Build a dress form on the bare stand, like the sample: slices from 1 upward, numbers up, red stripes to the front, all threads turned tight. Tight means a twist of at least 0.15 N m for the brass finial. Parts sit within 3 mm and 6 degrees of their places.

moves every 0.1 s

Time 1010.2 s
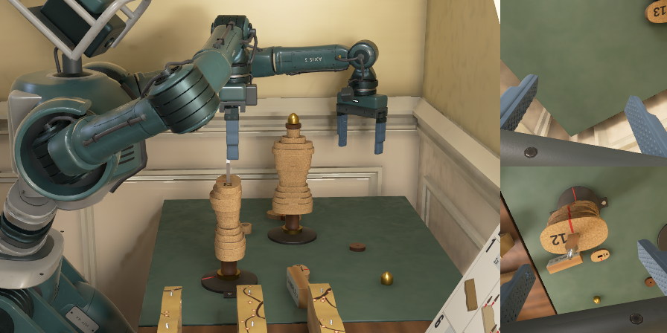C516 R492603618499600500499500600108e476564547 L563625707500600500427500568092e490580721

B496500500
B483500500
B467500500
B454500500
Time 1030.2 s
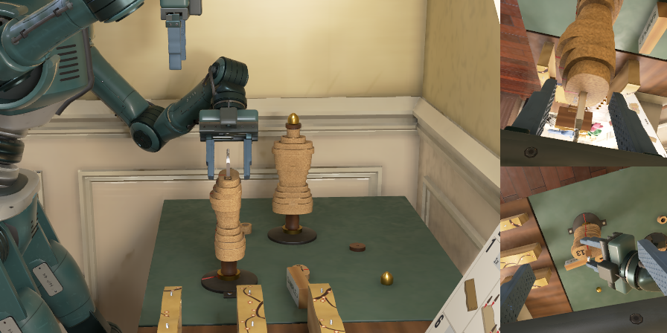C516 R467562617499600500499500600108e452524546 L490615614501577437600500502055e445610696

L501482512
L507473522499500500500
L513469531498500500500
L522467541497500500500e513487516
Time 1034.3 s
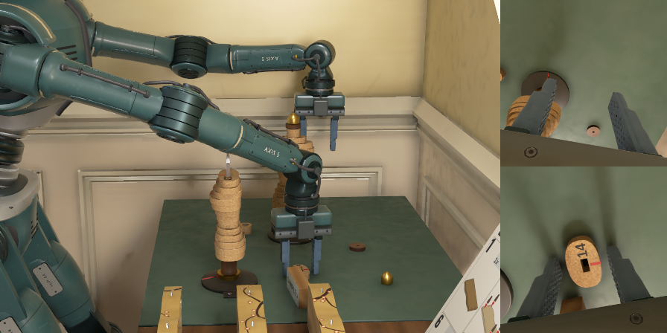C516 R524667623499600501599501516049e470578584 L538625706499600500600501502055e465574720

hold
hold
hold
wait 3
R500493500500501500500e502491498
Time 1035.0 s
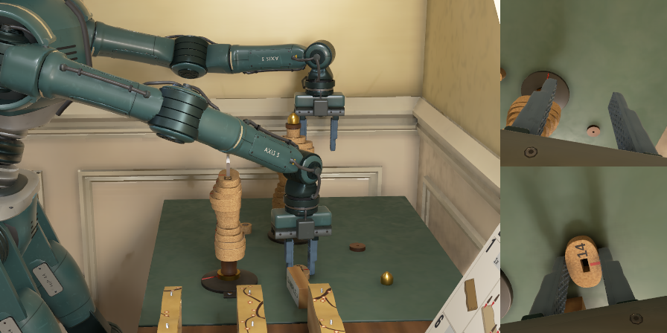C516 R524667623499600501599501516032e470578584 L538625706499600500600501502055e465574720

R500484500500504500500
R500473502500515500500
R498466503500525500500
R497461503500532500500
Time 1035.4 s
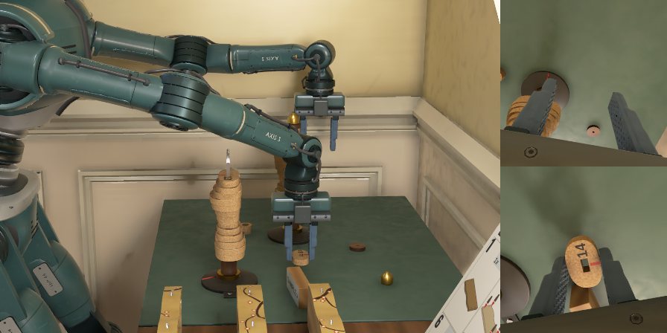C516 R524657623499600501600501496033e472571580 L538625706499600500600501502055e465574720

R495459503500535500500e504472489
R494460502500537501500e502471490
R494461501500537501500
R494463500500538500500
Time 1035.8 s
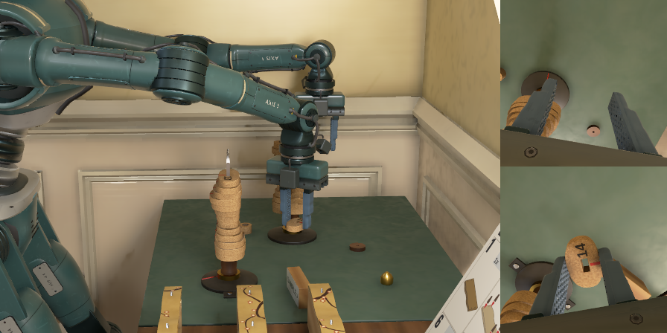C516 R522640624499600501585501448032e472559575 L538625706499600500600501502055e465573720

R493464500500538500500
R492466499500538500500e497478489
R492467498500538501500e497476492
R491467497500538501500
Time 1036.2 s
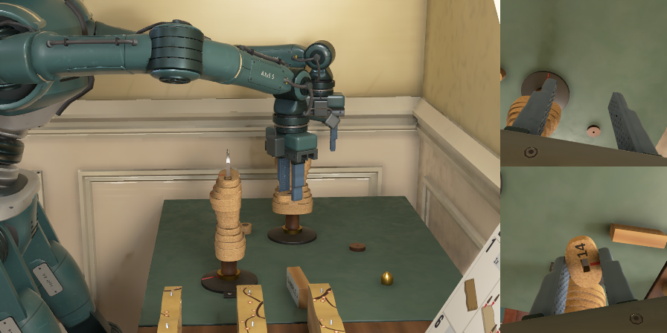C516 R518626624499600501546501411032e471549570 L538625706499600500600501502055e465574720

R490467497500538500500
R488469496500538500500
R488470496500538500500e493478490
R487471495500538501500e492478490
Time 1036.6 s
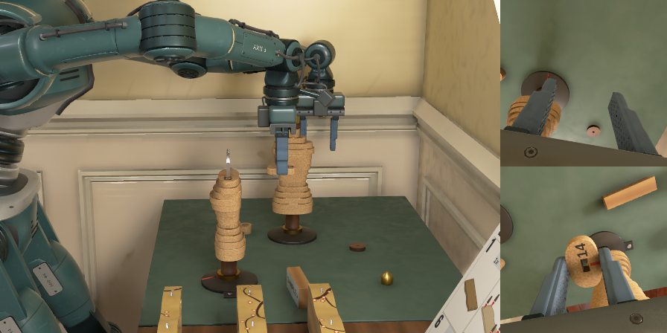C516 R514613623499600501493501400032e469541566 L538625706499600500600501502055e465573720

R486472494500539501500e491479489
R484473493500539500500e490479488
R482474493500538500500e489479488
R480476493500538500500e488480488
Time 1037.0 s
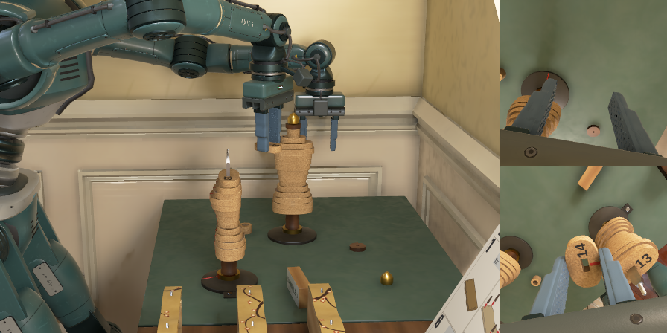C516 R507601620499600501442500419032e464531561 L538625706499600500600501502055e465573720

R478479492500538501500e487482487
R476482492500538501500e486483486
R474487492500538500500e485485485
R473496493500537500500e486487487
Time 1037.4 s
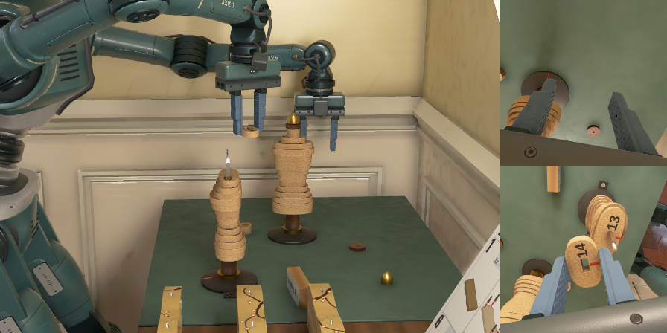C516 R497593617499600501408499460032e458524555 L538625706499600500600501502055e465573720

R475504494500535500500
R483511496500526501500
R492514498500515501500
R498512500500507501500
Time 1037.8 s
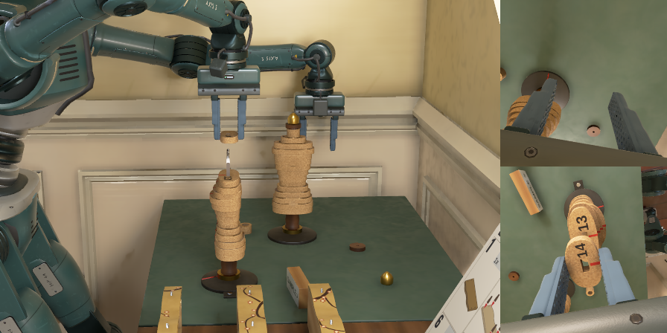C516 R490597615498600501400498497032e456523552 L538625706499600500600501502055e465573720

R500507500500502500500
hold
hold
hold
R500501500
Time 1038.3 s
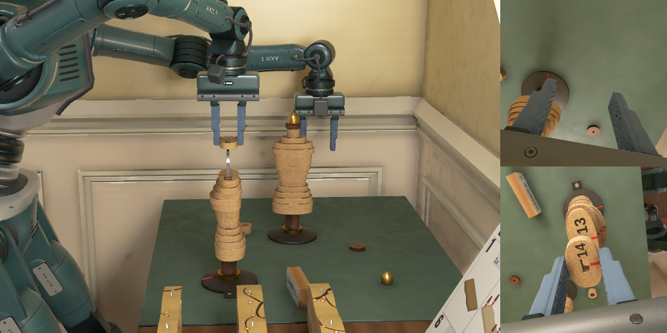C516 R490599615498600501400498499032e456523552 L538625706499600500600501502055e465573720

R500502501
R500504501
R500504500
R500504500
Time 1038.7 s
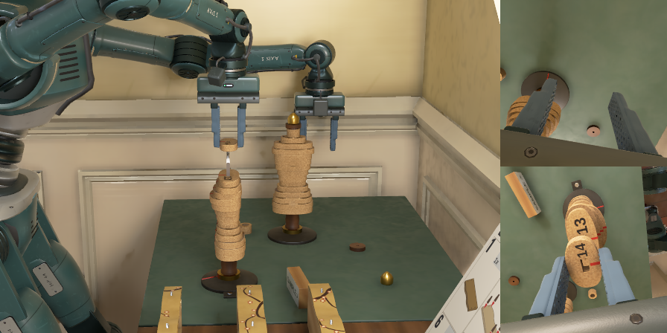C516 R490600615498600501400498499032e456524552 L538625706499600500600501502055e465573720

R500504500
R500504500
hold
hold
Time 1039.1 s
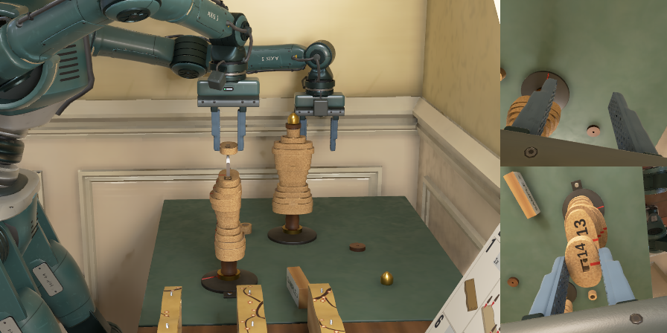C516 R490601615498600501400498499032e457524552 L538625706499600500600501502055e465573720

hold
R500505500
R500511500
R500515500
R500515500
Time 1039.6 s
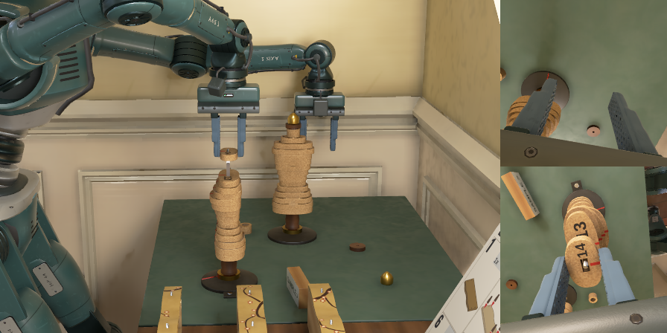C516 R490605615498600501400498499032e458526552 L538625706499600500600501502055e465573720

R500516500
R500517501
R500514501
R500509500500500499517e502501503
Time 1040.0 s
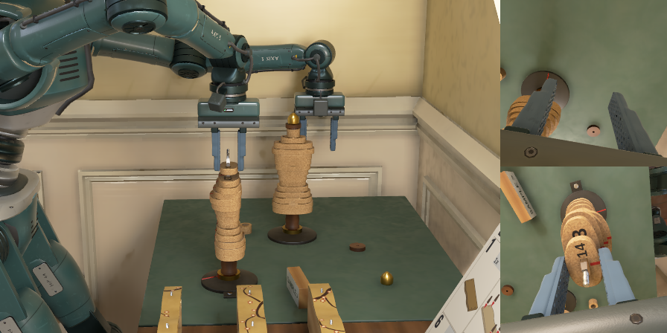C516 R490611615498600501400498499032e459529553 L538625706499600500600501502055e465573720

R500504500e500498502
hold
hold
hold
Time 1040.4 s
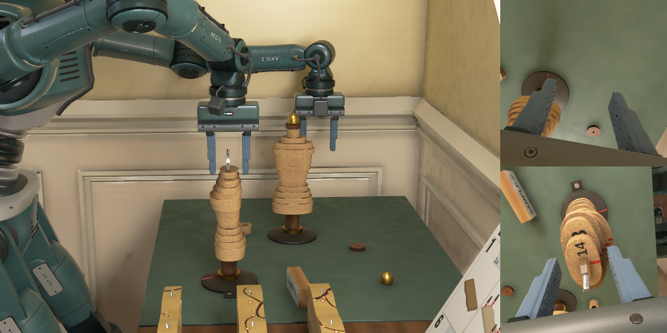C516 R490613615499600501400499499049e459528553 L538625706499600500600501502055e465574720

hold
R500490502500498500500
R499482507500493500500
R497482523499484500500
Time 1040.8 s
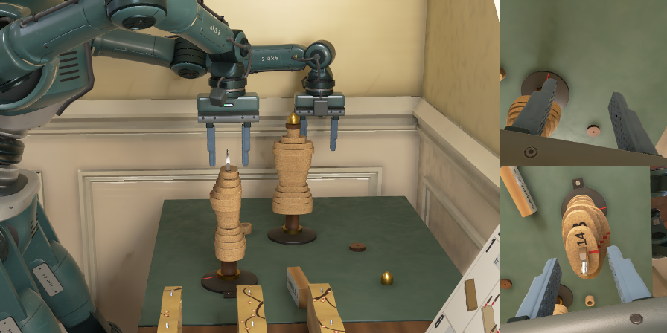C516 R490609617499600501400499495049e459527554 L538625706499600500600501502055e465574720

R496490540497474500500
R497504552496467499500e521501550
R500517555495463498495e521507555
R502528553496462497500e519516556
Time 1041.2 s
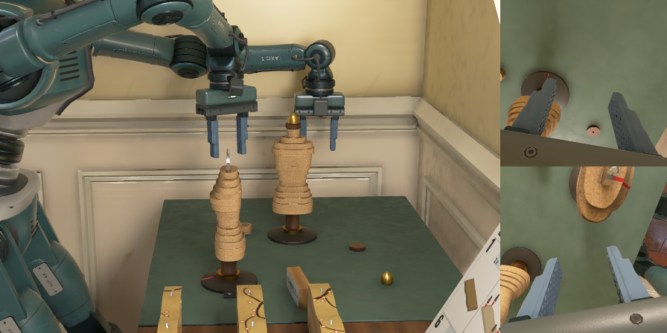C516 R489611638502600495415499447044e466528572 L538625706499600500600501502055e465573720

R504533550496462497500e516523553
R505538547497461496500e512527549
R506541545498461495500e508529546
R508544543498462495500e504531542
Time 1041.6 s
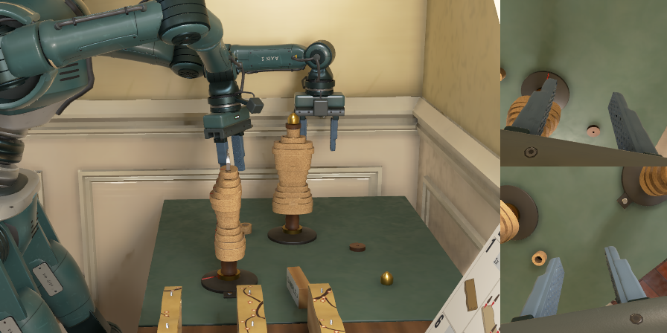C516 R491627658511599494456499410044e472538593 L538625706499600500600501502055e465573720

R509545542499462495500e501533539
R509547540500462494500
R509548539501462494500
R509547539501464494500e494550525
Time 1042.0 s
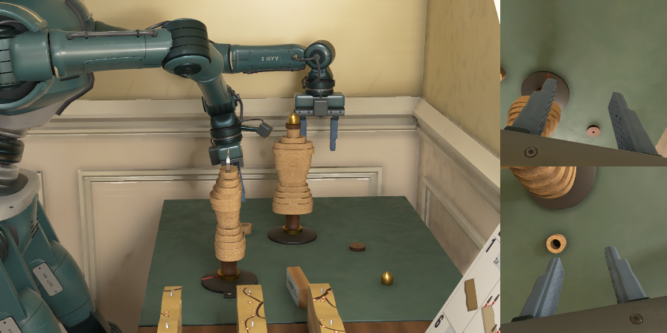C516 R494644673518598501502500400044e472553608 L538625706499600500600501502055e465573720

R508545537501467495500e491556519
R506535526502475496500e492543512
R504524514502483497500
R503511505501492498500
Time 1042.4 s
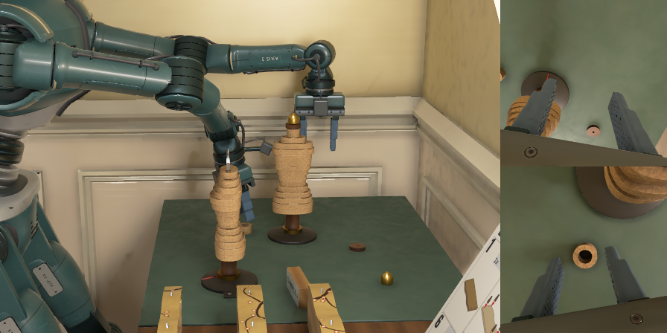C516 R497659684522597510540501408044e468570614 L538625706499600500600501502055e465574720

hold
hold
R501500499500500500500
hold
hold
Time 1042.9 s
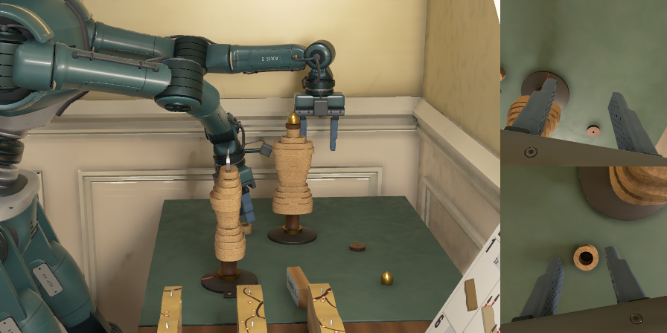C516 R497660684522597511541501409044e468571615 L538625706499600500600501502055e465574720

hold
hold
R500508499
R500515499
R500516500e495517499
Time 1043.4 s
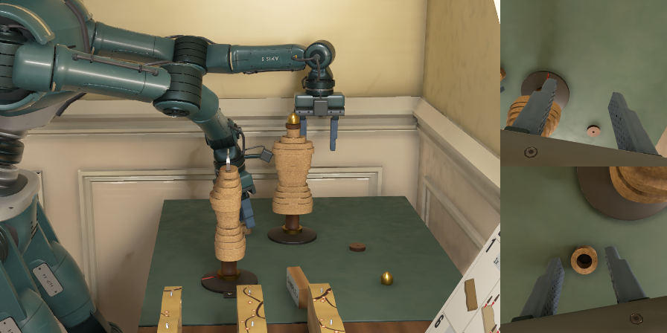C516 R497664684522597511541501409044e467573615 L538625706499600500600501502055e465574720

R500511500e496515498
R500507499
hold
hold
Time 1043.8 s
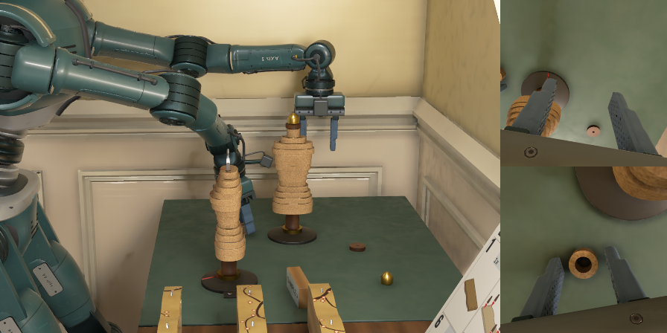C516 R497666684522597511541501409044e466578615 L538625706499600500600501502055e465574720

R500500500500500500480
hold
hold
hold
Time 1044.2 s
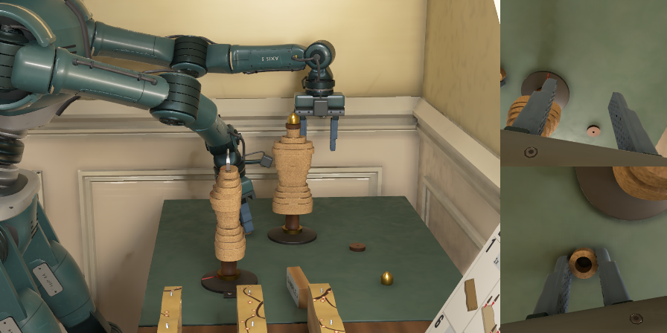C516 R497666684522597511541501409027e466578615 L538625706499600500600501502055e465574720

hold
hold
R500492500500499500500
R500482497500498500500
R499466485500494500500
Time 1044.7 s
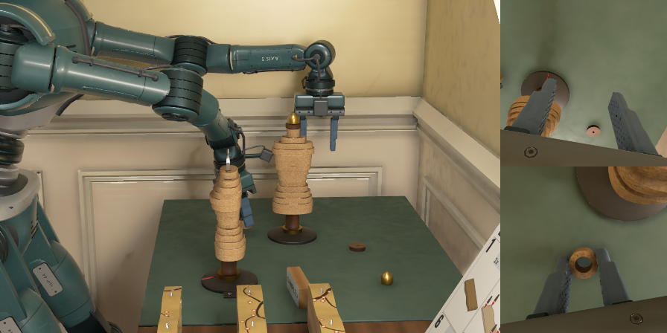C516 R497663683522597511542501409027e467575613 L538625706499600500600501502055e465574720

R496454473500490500500
R495446465500487500500e516457450
R494444463500485501500e511457451
R495443462500484501500e505458449 Le500503500
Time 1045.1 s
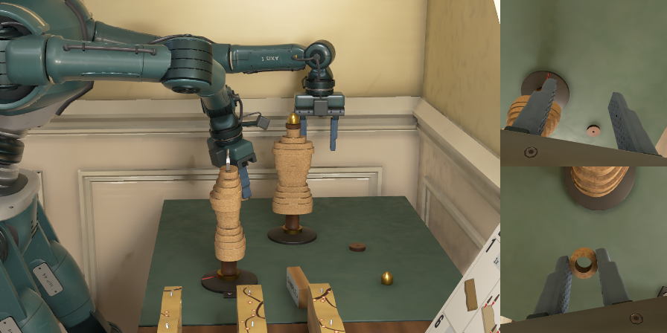C516 R495639669519597516559501420027e474559595 L538625706499600500600501502055e465573720

R494444462500483501500e499462449
R495443461500482500500
R495446459499482500500
R496449455499482500500
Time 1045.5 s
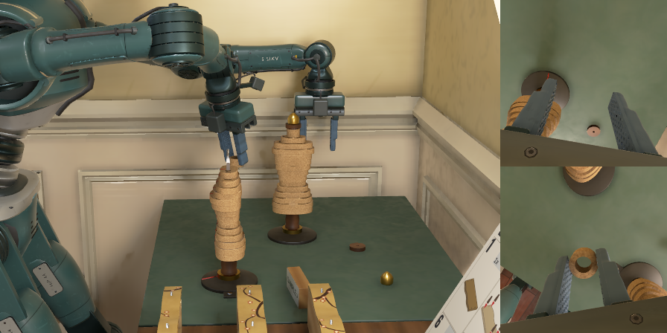C516 R493618655516597520576501435027e471545573 L538625706499600500600501502055e465574720

R496453451500483501500
R496459446500484501500
R496465443500484500500e470490445
R496472443500486500500e468495450
